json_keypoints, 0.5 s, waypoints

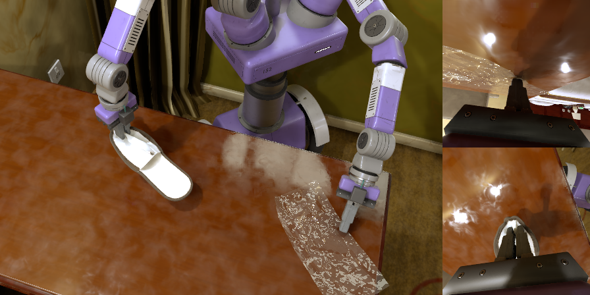R 206 -603 107, -1 -1 -100, -38 93 0, 9. L 672 -194 19, 46 -54 -70, 76 65 0, 0. Camera 930 -710 1052, -49 28 -83, 46 89 2
{"right": {"points": [206.6, -601.9, 226.8, 211.1, -616.1, 106.9, 200.2, -589.3, 106.8]}, "left": {"points": [616.7, -128.8, 103.5, 679.5, -187.6, 19.3, 664.2, -200.5, 19.3]}}

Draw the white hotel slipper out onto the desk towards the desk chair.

{"right": {"points": [182.0, -712.7, 196.8, 186.2, -725.8, 77.0, 176.9, -702.4, 76.7]}, "left": {"points": [617.5, -128.6, 102.9, 679.0, -186.8, 17.2, 663.4, -199.9, 17.4]}}
